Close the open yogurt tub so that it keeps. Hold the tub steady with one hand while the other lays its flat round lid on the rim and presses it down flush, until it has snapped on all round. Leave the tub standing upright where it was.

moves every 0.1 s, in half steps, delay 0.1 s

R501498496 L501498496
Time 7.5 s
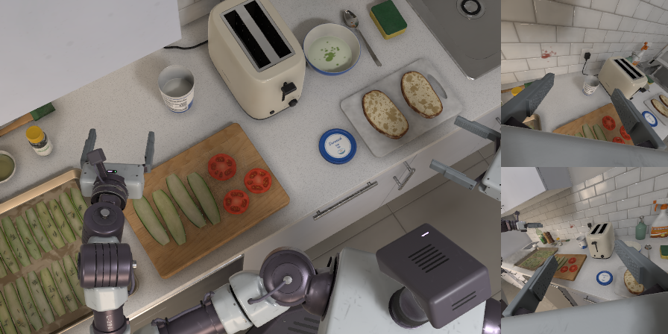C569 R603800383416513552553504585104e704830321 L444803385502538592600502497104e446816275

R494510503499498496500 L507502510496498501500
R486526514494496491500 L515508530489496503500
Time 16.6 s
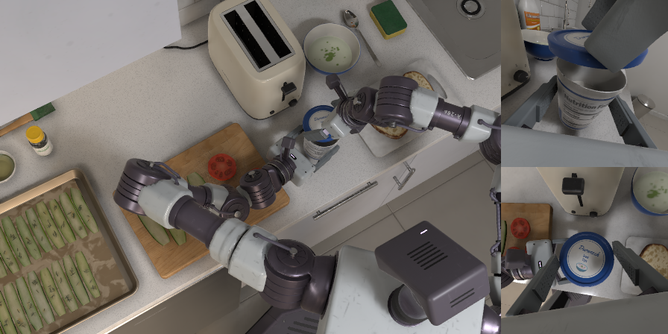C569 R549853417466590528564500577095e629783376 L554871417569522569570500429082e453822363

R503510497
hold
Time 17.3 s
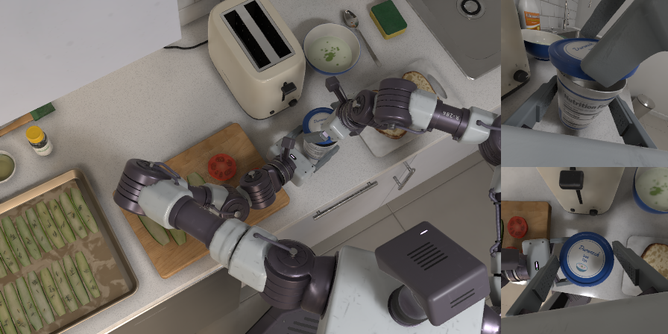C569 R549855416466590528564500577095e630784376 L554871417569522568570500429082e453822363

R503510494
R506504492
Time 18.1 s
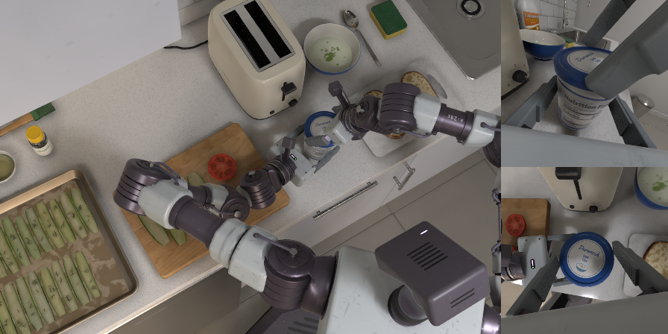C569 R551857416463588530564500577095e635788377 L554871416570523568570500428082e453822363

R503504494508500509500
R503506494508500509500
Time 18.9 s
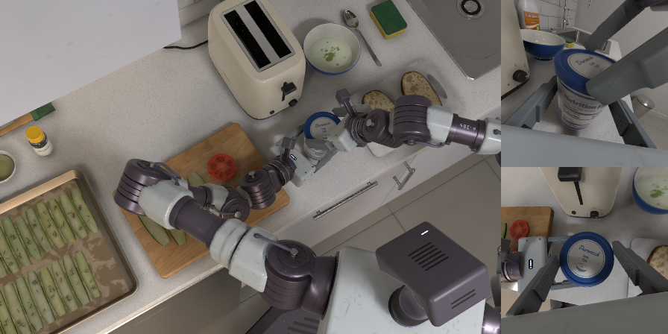C569 R551858415456582537564500577095e641792376 L554871416570522568570500429082e453822363

R504518490496500496500 L500500500
hold
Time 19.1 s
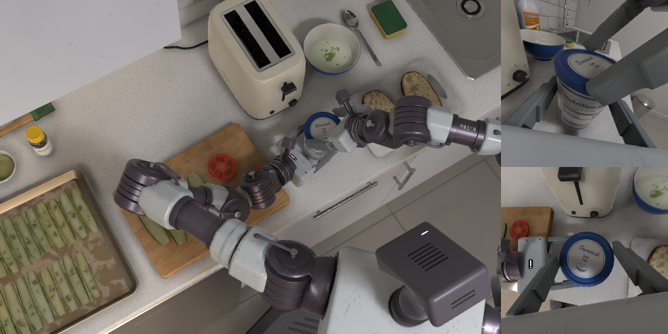C569 R551858415456582537564500577095e641793376 L554871416570522568570500429082e453822363

hold
R504512493497498497500
R501504496
R500498497499498499500
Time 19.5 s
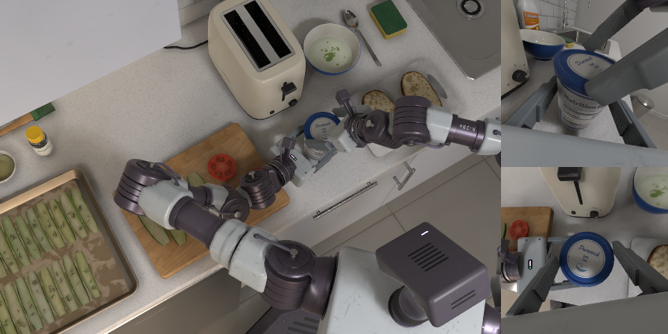C569 R551858415456582537564500577095e641792376 L554871416570522568570500429082e453822363

R500494500
R500492497500500500500
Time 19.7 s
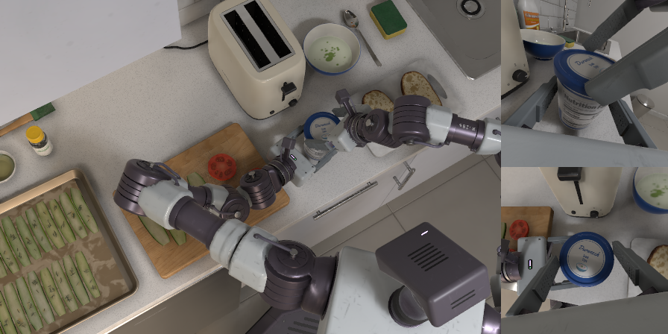C569 R550858415456582536564500577095e641792376 L554871416569522568570500429082e452822363

hold
hold
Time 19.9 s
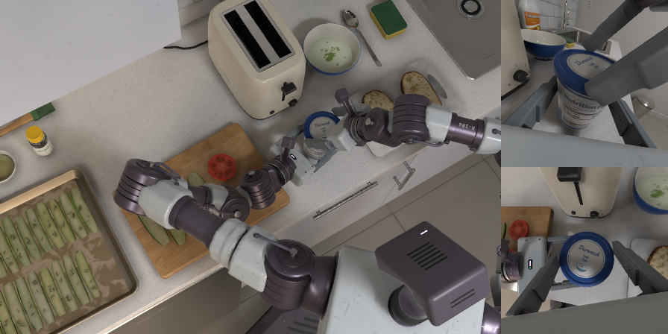C569 R550858416456582537564500577095e640792376 L554871417570522568570500429082e452822363

R501494496
R501498496500500500510
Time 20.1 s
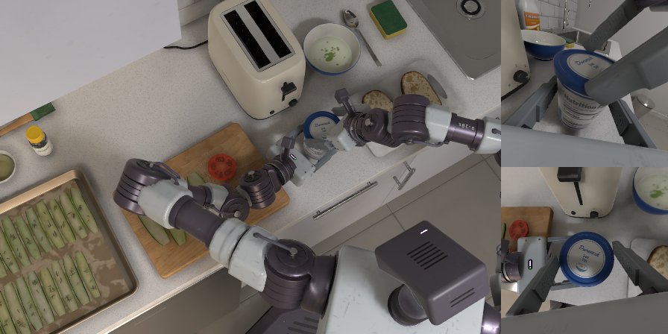C569 R550858416456582537564500577095e640792376 L554871417570522568570500429082e452822363

hold
hold
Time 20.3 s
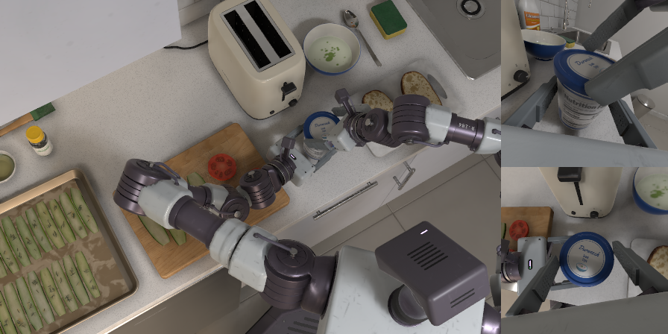C569 R550858416456582537564500577101e640792376 L554871417569522568570500429082e452822363

hold
R503496497
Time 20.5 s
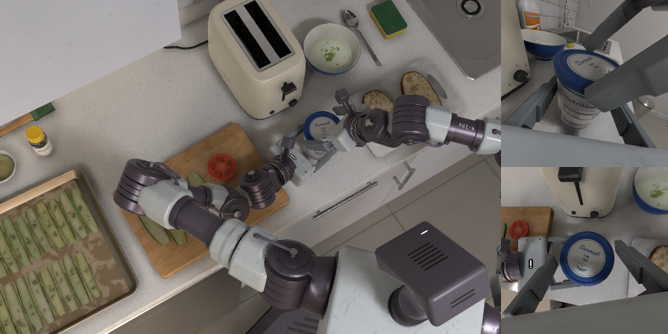C569 R550858416456582537564500577104e640792376 L554871417569522568570500429082e452822363

R510480490
R520458483
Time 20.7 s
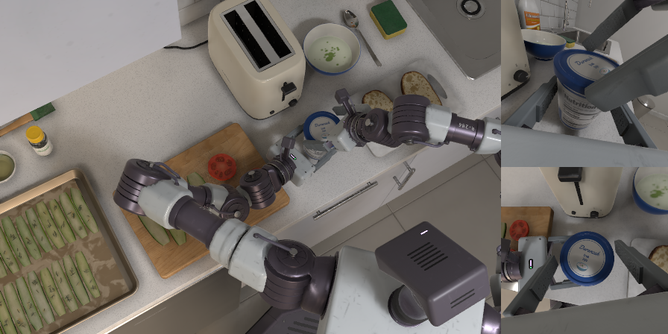C569 R551857415456582537564500577104e641791376 L554871417569522568570500429082e452822363

R529432475
R534414469 L500496497
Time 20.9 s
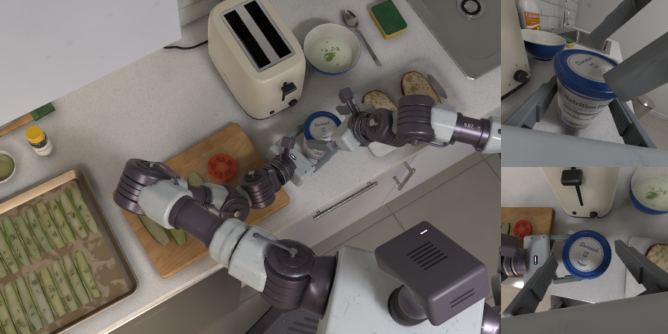C569 R553851413456582537564500577104e644787375 L554871417569522568570500429082e452822363

R539408468 L493478496
R539412468 L485456493
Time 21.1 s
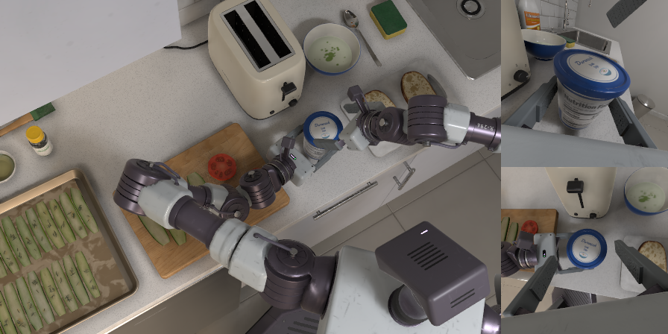C569 R557842410456582537564500577104e647781373 L554870417569523568570500429082e452821362

R531426472 L470438493501498499500
R521444476 L456440490501496499500
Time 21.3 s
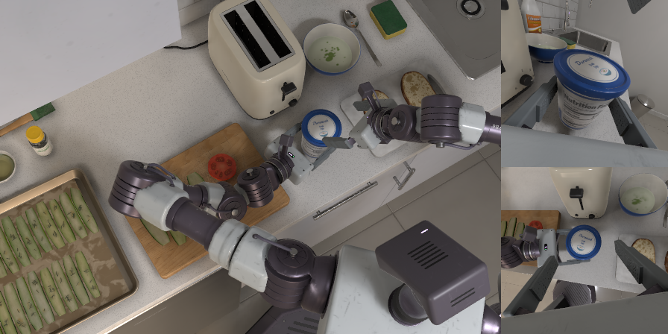C569 R560835408456582537564500577104e650776371 L551864416569523569571500429082e448817358

R511468486 L429454488501492499500
L407472488503488500500
